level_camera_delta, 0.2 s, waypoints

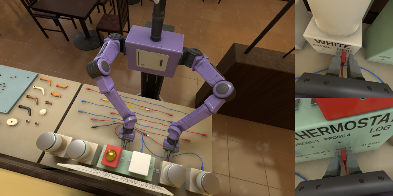R -98 934 133, -16 70 -69, -97 1 22, 22. L 175 935 71, -16 70 -69, -98 0 22, 22. Base. Camera 993, 5 88 47, 100 -5 0

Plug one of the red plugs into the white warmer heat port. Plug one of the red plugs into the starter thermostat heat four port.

R499500501499500500504 L500500500500500500499 B500500500
